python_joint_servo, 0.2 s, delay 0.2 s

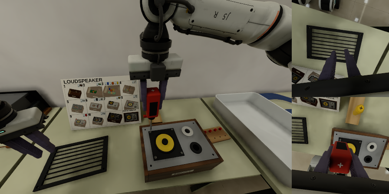R joints 115 28 -87 103 -65 99 80, 389 -85 1068, 0 0 -100, -4 -100 0, 42. L joints 115 70 -107 124 -79 91 -108, 360 299 950, 0 0 -100, -33 95 0, 24. Torso joints 327. Base. Camera 154 -16 1307, 76 -15 -64, -19 -98 0
right.servo_j([2.003, 0.488, -1.518, 1.793, -1.136, 1.727, 1.395])
right.gripper.move(0.042)
left.servo_j([2.013, 1.224, -1.865, 2.169, -1.380, 1.592, -1.884])
left.gripper.move(0.024)
torso.move(0.327)
base.move(0.000, 0.000, 0.000)

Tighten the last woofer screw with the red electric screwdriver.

right.servo_j([1.995, 0.491, -1.522, 1.810, -1.144, 1.715, 1.404])
right.gripper.move(0.032)
left.servo_j([2.013, 1.225, -1.866, 2.170, -1.380, 1.591, -1.884])
